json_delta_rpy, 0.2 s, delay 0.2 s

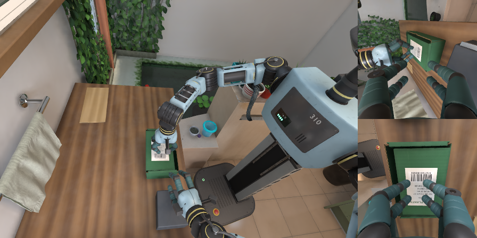R 551 -127 107, 1 0 -100, 98 -20 1, 23, tips 18 -21 131, 19 19 131, -19 17 131, -19 -21 131. L 553 37 157, 6 -87 -49, 9 49 -87, 39, tips 18 28 131, 19 -28 131, -19 -28 131, -19 28 131. Base. Camera 707 202 743, -33 -56 -76, -94 30 18

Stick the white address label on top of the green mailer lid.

{"right": {"position": {"x": -21.2, "y": -34.9, "z": 18.6}, "grip": 0.36, "thumb": {"thumb_x": 0.0, "thumb_y": -3.0, "thumb_z": 1.0}, "index": {"index_x": 0.0, "index_y": 2.6, "index_z": 0.0}, "middle": {"middle_x": 0.0, "middle_y": 2.3, "middle_z": 0.0}, "ring": {"ring_x": 0.0, "ring_y": -3.8, "ring_z": 0.0}}, "left": {"position": {"x": 0.0, "y": -0.3, "z": 0.0}}}
